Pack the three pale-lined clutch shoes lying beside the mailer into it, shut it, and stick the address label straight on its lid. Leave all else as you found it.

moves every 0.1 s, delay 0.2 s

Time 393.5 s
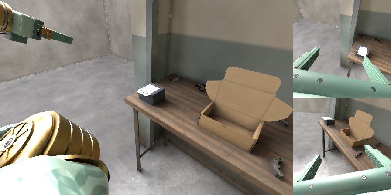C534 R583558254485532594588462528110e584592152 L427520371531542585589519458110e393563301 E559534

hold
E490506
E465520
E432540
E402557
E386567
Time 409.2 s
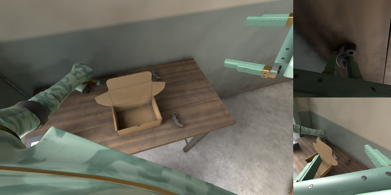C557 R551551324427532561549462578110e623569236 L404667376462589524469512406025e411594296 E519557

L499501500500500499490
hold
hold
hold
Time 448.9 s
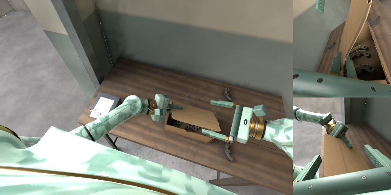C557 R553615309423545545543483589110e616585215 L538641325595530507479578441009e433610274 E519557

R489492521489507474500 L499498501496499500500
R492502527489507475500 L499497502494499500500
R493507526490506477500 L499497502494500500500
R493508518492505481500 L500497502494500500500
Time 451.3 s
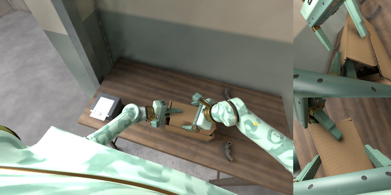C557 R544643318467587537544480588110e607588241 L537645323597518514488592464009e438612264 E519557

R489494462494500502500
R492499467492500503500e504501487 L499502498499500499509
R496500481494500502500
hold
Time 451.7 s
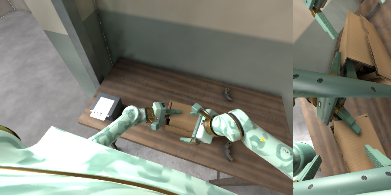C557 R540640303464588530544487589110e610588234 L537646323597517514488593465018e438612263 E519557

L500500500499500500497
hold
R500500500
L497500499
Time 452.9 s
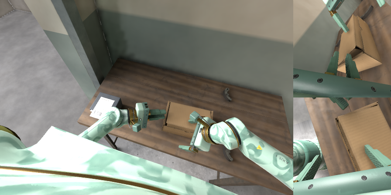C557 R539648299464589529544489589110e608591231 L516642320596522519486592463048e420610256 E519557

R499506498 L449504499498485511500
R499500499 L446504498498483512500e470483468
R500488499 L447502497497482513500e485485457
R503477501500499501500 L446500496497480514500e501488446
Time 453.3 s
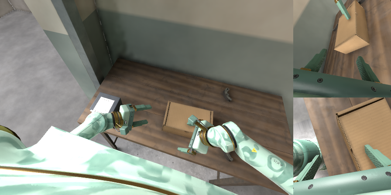C557 R539651298464589529544490589110e607592230 L495643320585538537480588456076e405603245 E519557

R515481508500497505500 L445498495497479515500e515489442
R528491514500496508500 L444497494496479515500e524490445
R534494517500495510500 L443496495496480515500e525489453
R535495517500495511460 L444496495496481514500
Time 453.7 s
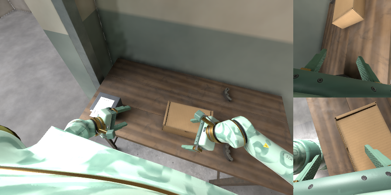C557 R545644302457586527542492591110e613587230 L471642318560556557477580445076e408598222 E519557

R535494518501495511460 L444498497497483512500
R534494518501495511460 L446500499498485510500
R533494517501495511460 L457502501498487509500
R531494516501496510500 L470504502498490507500
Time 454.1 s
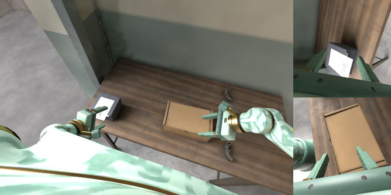C557 R561642309442578524535498594056e617582230 L447640317534567566478574437076e414593210 E519557

R519496510500497506500 L485503502499494504500
hold
R500500500
hold
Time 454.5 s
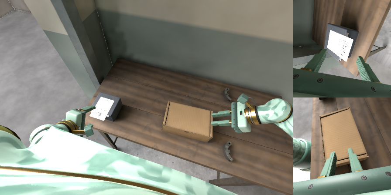C557 R569640314434572521531501595030e617580233 L439641318523570568479572433076e417594208 E519557

L500501500
L502504504
L504508509
L506510512501501500500
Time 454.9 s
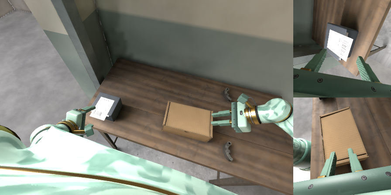C557 R569640314434572521531500595030e617580234 L439642318523570568479572433076e418594209 E519557

L506511513
L506510513
L505508511500500501500
L503505506
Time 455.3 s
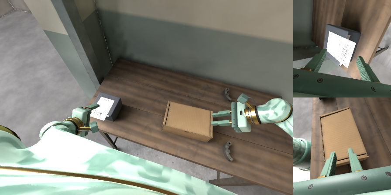C557 R569640314434572521531500595030e617580234 L442647324523569568479572434076e420599215 E519557

hold
hold
L499499499500500500460
L500500500500500500460
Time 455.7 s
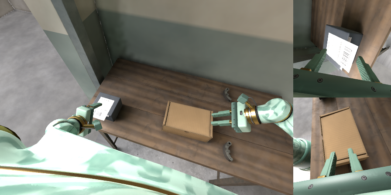C557 R569640314434572521531500595030e617580234 L443648326523569568478572434076e421600216 E519557

L500500500500500500460
R500500500 L501498504501500499463
hold
L500500499
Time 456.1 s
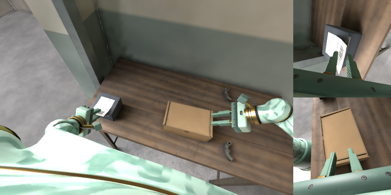C557 R569640314434572521531500595030e617580234 L443648326523569568478572434000e421600216 E519557

L500499499
hold
hold
hold
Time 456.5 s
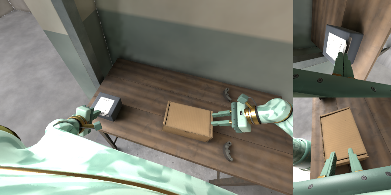C557 R569640314434572521531500595030e617580233 L443648326523569569478572434000e421600216 E519557

hold
L499491498
L499481498
L499476498
L501473500
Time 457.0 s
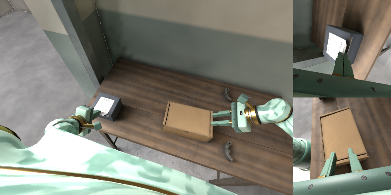C557 R569640314434572521531500595030e617580233 L443646325523569568478572434000e421600215 E519557

L509471503499503500500
L520471505500507500500
L536480504501514499500
L549491501501520498500
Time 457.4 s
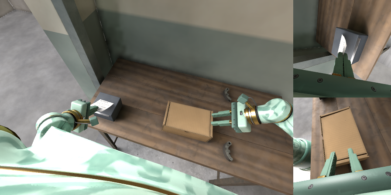C557 R569640314434572521531500595030e617580233 L445633326525570567476572435000e420601218 E519557

L556496498501523498500
L558498497500524498500
L558499497500524498500
L557499497501524498500
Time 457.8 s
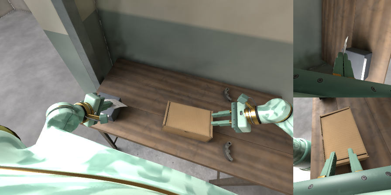C557 R569640314434572521531500595030e617580233 L467629326545568558459573445000e417605229 E519557

L557499497501524498500
L557498496501524497500
L557499496500524497500e515509543
L556500496500524498500e521508544
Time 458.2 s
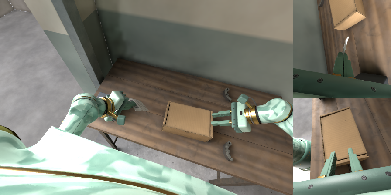C557 R569640314434572521531500595030e617580233 L492629325564566539445575463000e418609246 E519557

L557500496501524498500e525505545
L556500495501524498500e528501543
L556500495501524498500e532498543
L555500495500524497500e536495541
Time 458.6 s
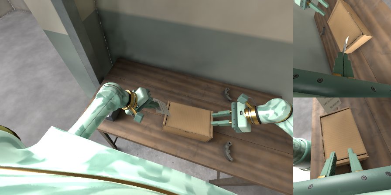C557 R569640314434572521531500595030e617580233 L513629323574565518438576482000e426611260 E519557

L552500495500523497500e539493538
L547500496501520498500e539490532
L534504497501515499500
L522507497500510499500
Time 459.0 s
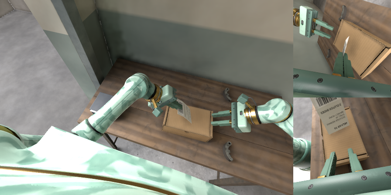C557 R569640314434572521531500595030e617580233 L539629321577562488438578508000e445608281 E519557

L510506498
hold
hold
L499510502501501500500
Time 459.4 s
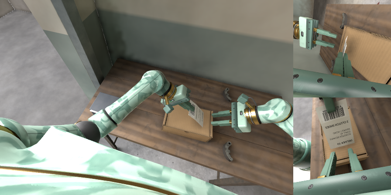C557 R569640314434572521531500595030e617580233 L547632320576562479440579515000e451607284 E519557

R497501501 L497519503501502500500
R483509506501497500500 L492520504
R469516510501495500500 L487519504
R472516509 L488520503
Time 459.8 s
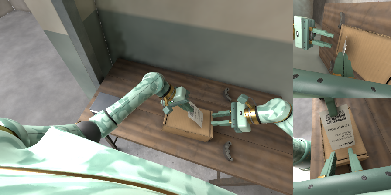C557 R568641314434572521531500595030e615582235 L546637321576562478441579517000e450607284 E519557

R484512504 L491521502
R490511501 L494519501
R492511502 L497516501
R494506502 L498509500
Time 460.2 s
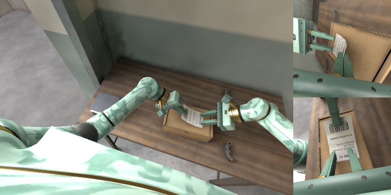C557 R558648317433572519527500596030e610586240 L542646322576561478441579517000e449607282 E519557

R495505500500499500500
hold
hold
L500501500499500500513
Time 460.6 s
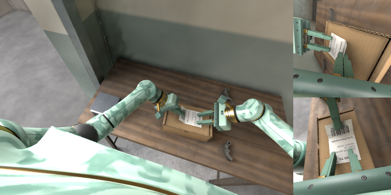C557 R557649318433571520527499596030e609586241 L541649323576561479442579518000e449608282 E519557

L499500500500500500500
L490501503
L481501505499500502500
L478499506499500504500
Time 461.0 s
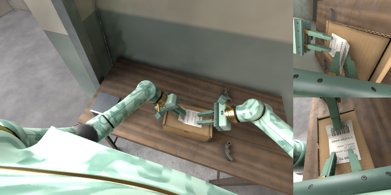C557 R556649318433571520527498596030e608587241 L541648323577560480442580519013e448608282 E519557

L483497504500500508500
L502492499502500513500e505497507
L519489494504499517500
L532494491503499512500
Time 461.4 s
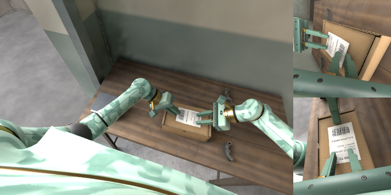C557 R556649318432571520526498596030e609587241 L534648324572566480436575519013e445607284 E519557

L537502491
L531509492
L521512494501500500500
L511508497
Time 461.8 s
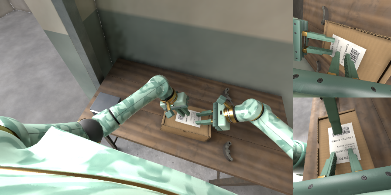C557 R556649318432571520526498596030e609587241 L546646321562576483426565520013e454605286 E519557

hold
R501505499
hold
hold
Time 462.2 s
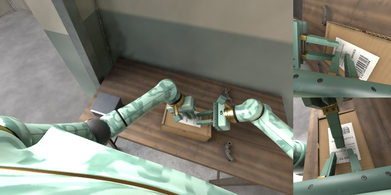C557 R556649318432571520526498596030e609587241 L551649320562577484426564521013e459605285 E519557

L501502500
L499502500
L492502502
L485503504
L480504506
L478504506
L478504507
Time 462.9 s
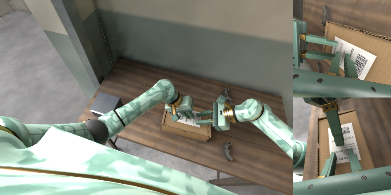C557 R556649319432571520526498596030e608587241 L548649320563576483427565521012e455606285 E519557

L479504506
L485504505501500502500
hold
hold
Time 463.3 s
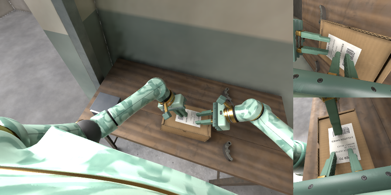C557 R556649319432571520526498596030e608587241 L541649322563575483428566521012e450606285 E519557

hold
R503494498 L493496503499500502500
R507484498499500499540 L488488504499499502540
R515476497500500499540 L482480506499499502540
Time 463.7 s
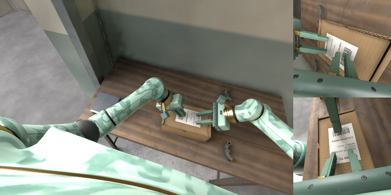C557 R556648318432571519526499596030e609586240 L539649323562576483427564521013e449606285 E519557

R525476492499500500540 L474478506499500502540
R535478489499500500527 L466478509500500501537
R540481488 L461480511500500500500
R539483489 L460482510
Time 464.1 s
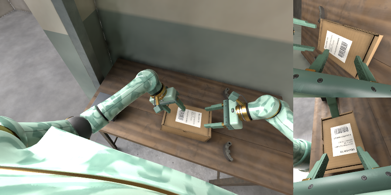C557 R567638315433572519527499596090e616580236 L528640326561578484425563520089e440605288 E519557

R536485490 L463484509e472495503
R529489491 L471488508
R520492494 L479492506
R510495498 L489495503
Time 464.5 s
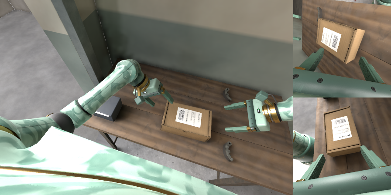C557 R582632310433572519526499596090e623573230 L513633330561577483425563520090e428603290 E519557

hold
hold
hold
R500500499
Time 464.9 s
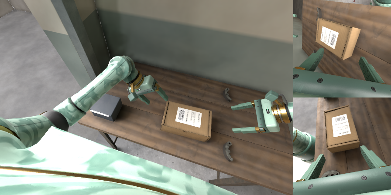C557 R585630310433572519526499596090e623572230 L510631331561577483425563520090e425602290 E519557

hold
hold
hold
hold
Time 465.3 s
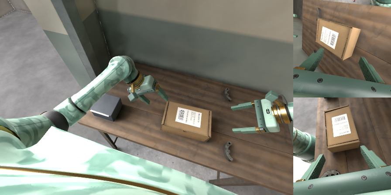C557 R585631310433572519526499596090e623572230 L510631331561577483425563520090e425602290 E519557

hold
hold
hold
hold
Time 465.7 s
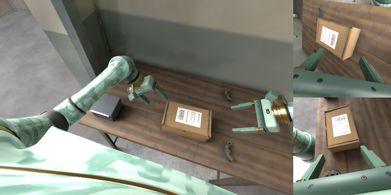C557 R585631310433572519526499596090e623572230 L510631331561577483425563520090e425602290 E519557

done
